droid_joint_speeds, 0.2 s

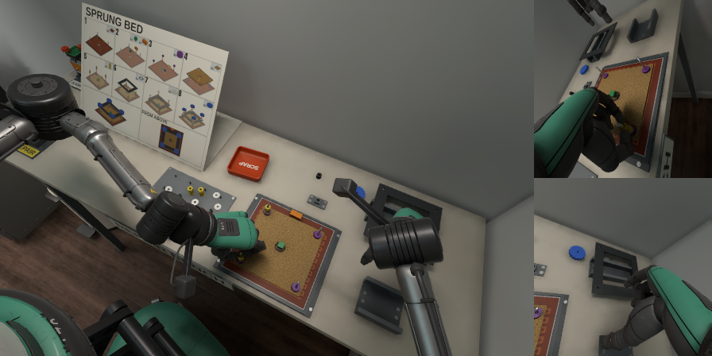R joints 94 63 -81 107 60 -75 58, 561 -268 106, 0 1 -100, 98 -19 0, 59, tips 15 -3 124, 15 97 125, 6 43 74, -10 40 66, -21 39 60. L joints 88 31 -92 125 45 -70 66, 387 -62 23, 2 -2 -100, -81 59 -3, 3, tips 18 -33 107, 19 -58 108, 6 -44 67, -10 -42 59, -22 -40 54. Torso joints 251. Base. Camera 257 -211 603, 45 34 -83, 65 -76 4

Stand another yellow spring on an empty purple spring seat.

[0.00, 0.00, 0.00, 0.00, 0.00, 0.00, 0.00, 0.39, 0.000, 0.000, 0.000, 0.000, 0.000, 0.000, 0.000, 0.000, 0.000, 0.000, 0.000, 0.000, 0.000, 0.000, 0.000, 0.00, 0.00, 0.00, 0.00, 0.00, 0.00, 0.00, 0.94, 0.000, 0.009, 0.001, -0.001, -0.013, -0.003, 0.000, 0.000, 0.000, 0.000, 0.000, 0.000, 0.000, 0.000, 0.000, 0.000, 0.000, 0.000, 0.00]
